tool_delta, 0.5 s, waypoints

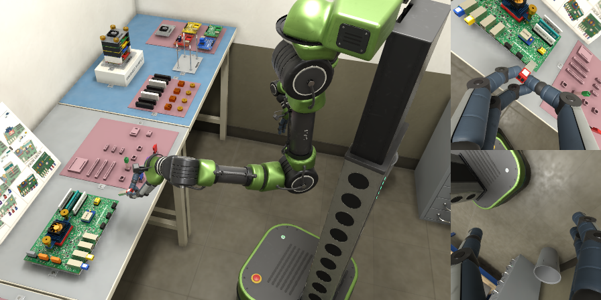R 337 1319 1461, 12 95 -29, -45 31 84, 126, tips 0 -75 146, 12 74 147, -12 74 147. L -266 996 845, -68 74 -3, -30 -23 93, 0, tips 0 6 142, 12 -14 147, -12 4 141. Base. Camera 2000, 1 70 72, 100 -2 0

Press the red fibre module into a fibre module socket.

R500500500500500500500i500500500m500500500 L516353573472554486500t500473482i500536479m500516490 B500500500
